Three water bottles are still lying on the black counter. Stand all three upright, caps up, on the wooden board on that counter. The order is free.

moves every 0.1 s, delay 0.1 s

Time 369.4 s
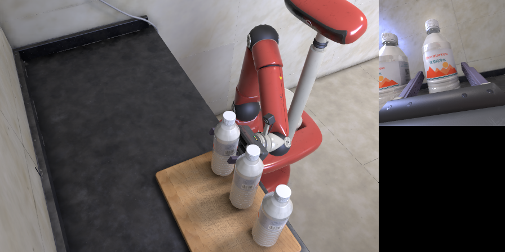C550 R517681382421452462457500590092e557673484

R531492516
R539484520
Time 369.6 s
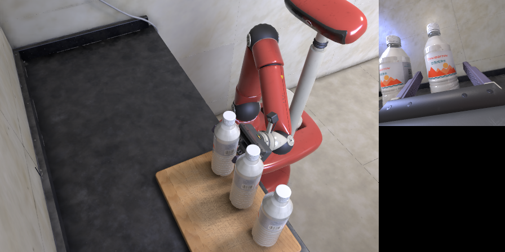C550 R521681384421452462457500590100e557673485

R541479520
R535475517
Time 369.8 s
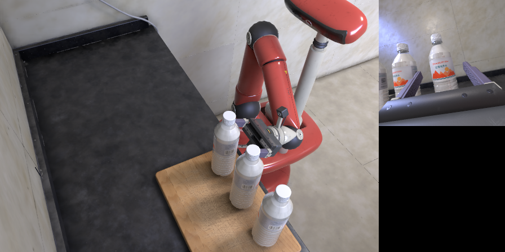C550 R529678388421452462457500590100e557672489

R526477513
R516481509
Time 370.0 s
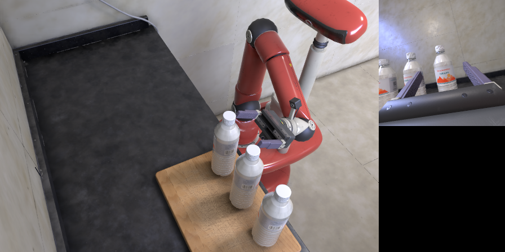C550 R537674391421453462457500590100e557672492

R509487505
R503493503
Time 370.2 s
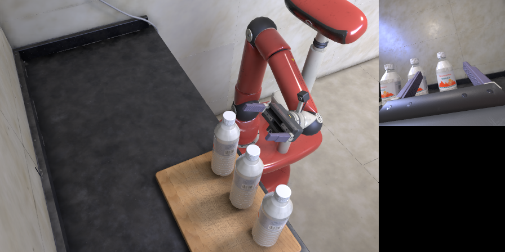C550 R541670393421453462457500590100e557672494

hold
hold
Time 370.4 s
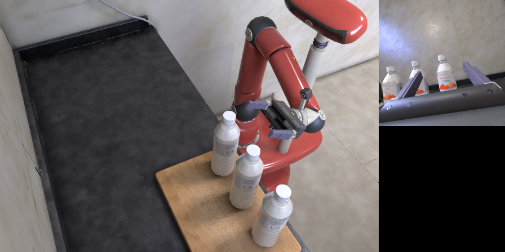C550 R542668394421453462457500590100e557672494

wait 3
R498500501
hold
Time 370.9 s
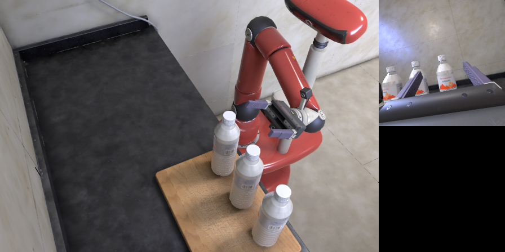C550 R542668394421452462457500590100e557672494

R498500501
hold
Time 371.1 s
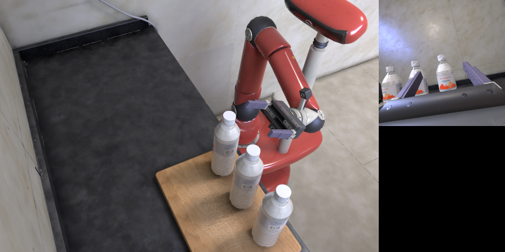C550 R541668394421452462457500590100e557672494

hold
hold
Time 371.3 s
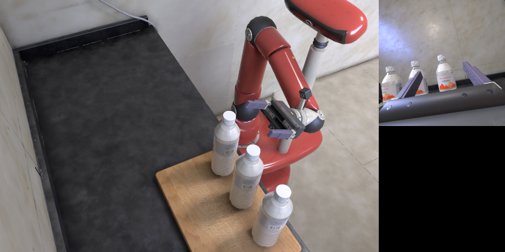C550 R541668394421452462457500590100e557672494

hold
hold
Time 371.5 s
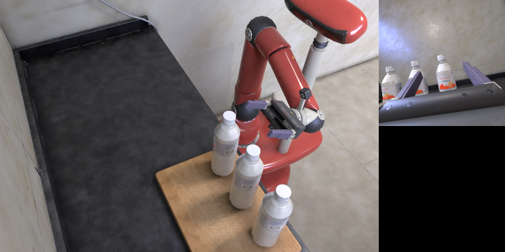C550 R541668394421452462457500590100e557672494

hold
hold
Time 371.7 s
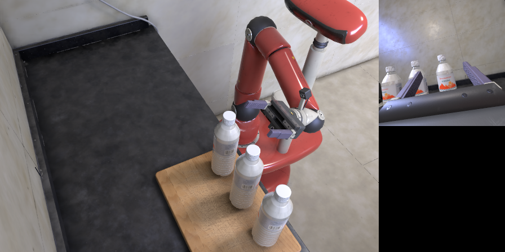C550 R541668394421452462457500590100e557672494

hold
hold
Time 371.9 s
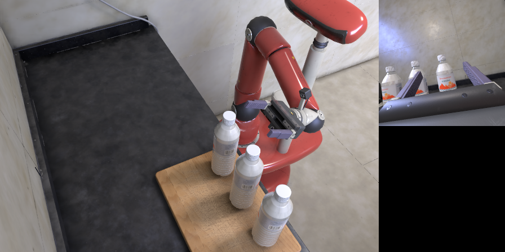C550 R541668394421452462457500590100e557672494

done
